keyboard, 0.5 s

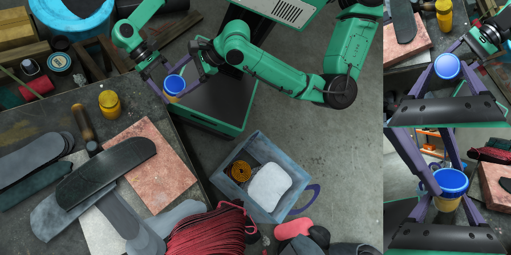R 82 784 382, 70 41 -59, -64 0 -77, 66. L 82 727 386, -55 81 -19, -33 0 94, 68. Camera 832, 16 93 32, 98 -17 0

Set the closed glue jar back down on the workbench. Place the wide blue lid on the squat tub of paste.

R> x10 L> a1 r2 i1 q1 z12
